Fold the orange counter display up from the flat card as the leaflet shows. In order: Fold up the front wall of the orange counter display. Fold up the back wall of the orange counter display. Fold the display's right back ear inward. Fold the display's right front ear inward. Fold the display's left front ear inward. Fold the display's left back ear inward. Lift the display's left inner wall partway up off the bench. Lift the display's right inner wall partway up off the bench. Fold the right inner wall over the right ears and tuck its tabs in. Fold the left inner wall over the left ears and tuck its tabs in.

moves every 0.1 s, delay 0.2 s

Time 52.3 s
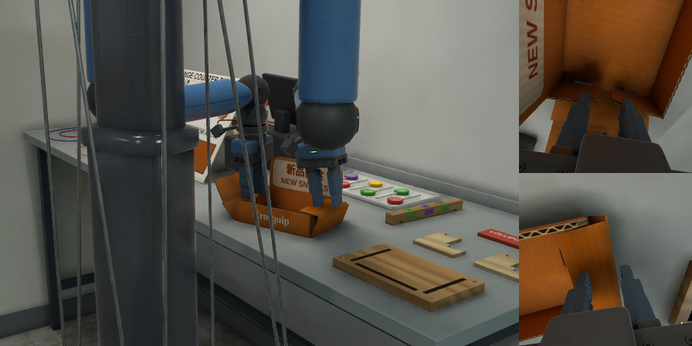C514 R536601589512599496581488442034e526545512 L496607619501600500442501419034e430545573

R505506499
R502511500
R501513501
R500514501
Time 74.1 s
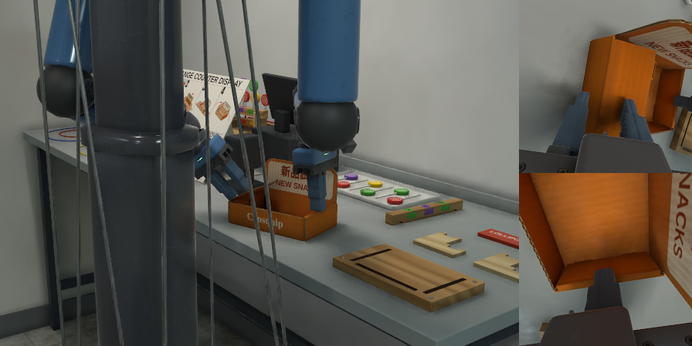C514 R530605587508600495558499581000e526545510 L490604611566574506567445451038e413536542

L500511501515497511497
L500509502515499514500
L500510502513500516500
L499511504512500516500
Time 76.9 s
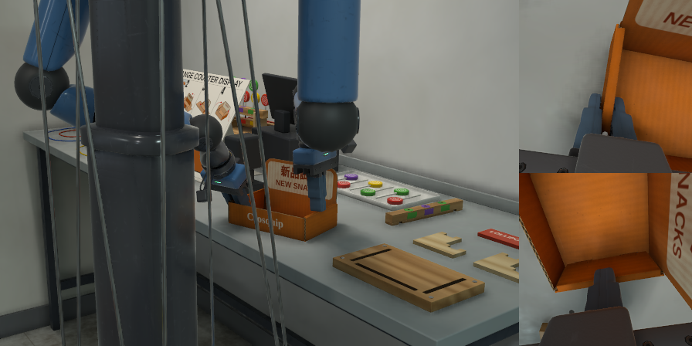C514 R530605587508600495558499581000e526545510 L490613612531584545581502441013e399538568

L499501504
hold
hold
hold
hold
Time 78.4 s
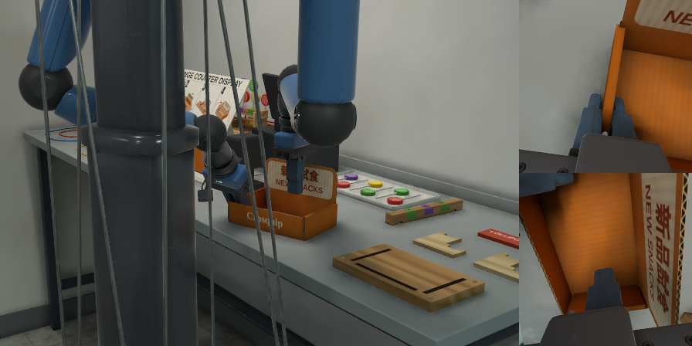C514 R514599606498600500559502581000e525545529 L490613612528584547580506441013e400538569

R465509528502500503500
R479511515
R494511505501500501500
R500511500
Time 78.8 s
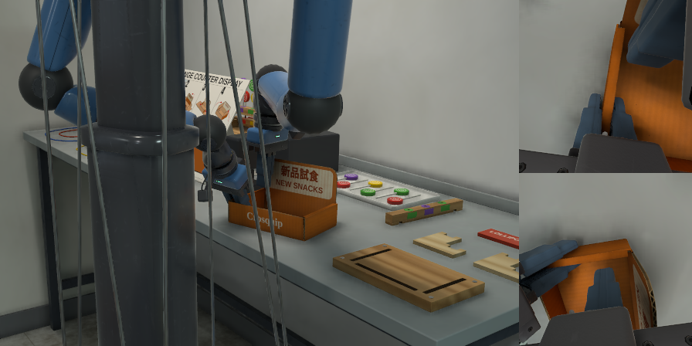C514 R498602620492600502558503581000e521542542 L490613613528584547580506441013e400538569

R501510499
R501513500
R501515500
R501515500
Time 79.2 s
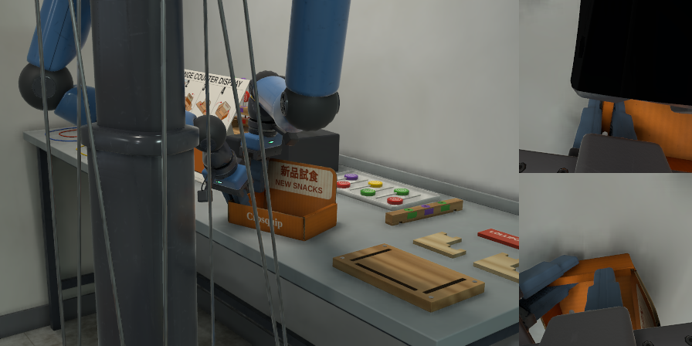C514 R498604621491600503558503581000e521542542 L490613613528584547580506441014e400538568

R501515500
hold
hold
hold
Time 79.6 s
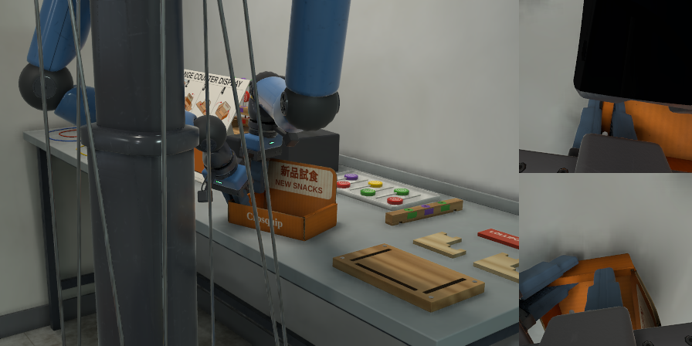C514 R498604621491600503558503581000e521542542 L490613613528584547580507441014e400538568

L500500500501499501540
L500500500501499501540
L500500500500500501540
L500500500500500501540
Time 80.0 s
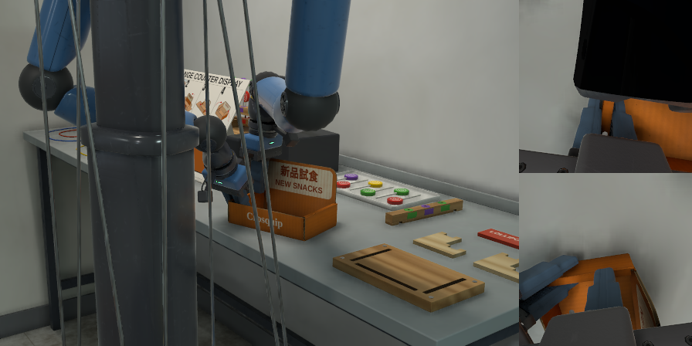C514 R498605621491600503558503581000e521542542 L490613613528583548581507441014e400538569

L501500502500500500534
hold
hold
hold
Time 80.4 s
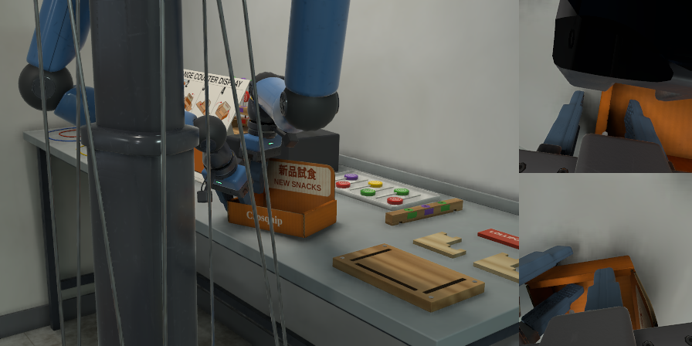C514 R497605621490599503558503581000e521542542 L490613612527583548580507441061e400538569

hold
hold
L499494497500500500533
L495483489
L491472485
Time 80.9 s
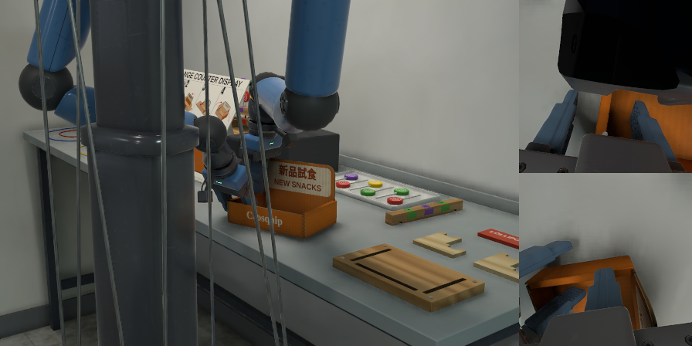C514 R497605621490599503558503581000e521542542 L490613612527583548581507441061e399538570

L488465484
L483462488496500502500
L476462497490499504500
L474468505487499504500
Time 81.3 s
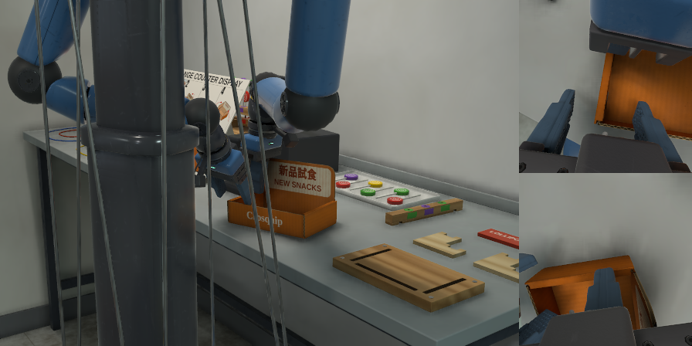C514 R497605621490599503558503581000e521542542 L485599605527584547580507441082e390534574

L476475509486499504500
L481482510488500504500
L491491507494500502500
hold
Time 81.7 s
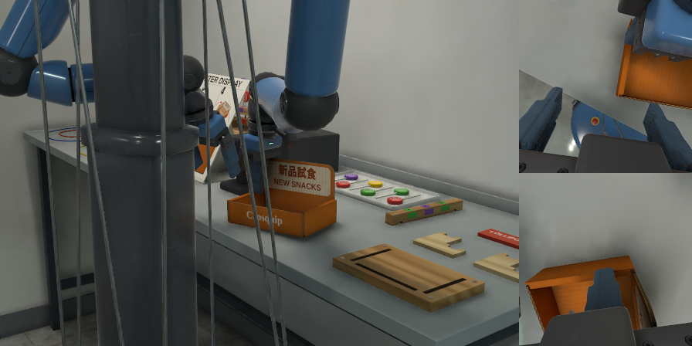C514 R497605621490599504558503581000e521542542 L474586606521593531581501441094e390531554

L500501503
hold
hold
hold
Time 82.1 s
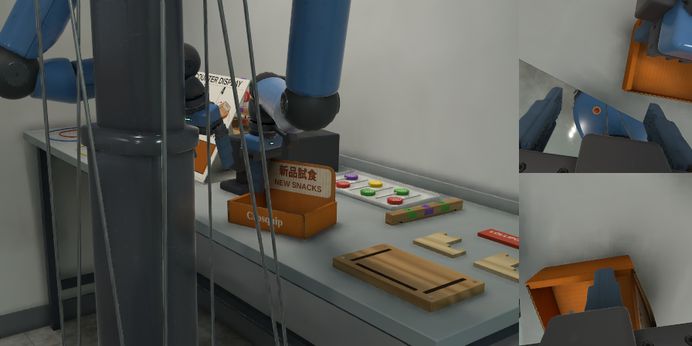C514 R497605621490599503558503581000e521542542 L472584607520594528581500441094e390531553

R503508498
R502501498
R501496499
R502490498 L500500501
